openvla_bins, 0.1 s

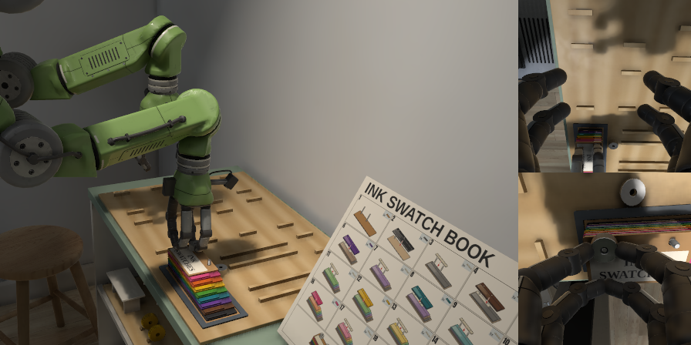R -138 134 1125, -12 93 34, 45 36 -82, 16, tips 19 -16 146, 18 17 146, -18 5 142, -18 -5 142. L -204 -28 1266, -5 92 38, 88 -14 46, 69, tips 18 42 147, 18 -42 147, -18 -42 147, -18 42 147. Base. Camera 1368, 5 -92 -38

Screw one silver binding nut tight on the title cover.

128 127 128 129 138 132 4 128 128 128 128 128 128 128 128 128 128 128 128 128 128 128 128 128 128 140 128 128 128 128 128 128 128 128 128 128 128 128 128 128 128
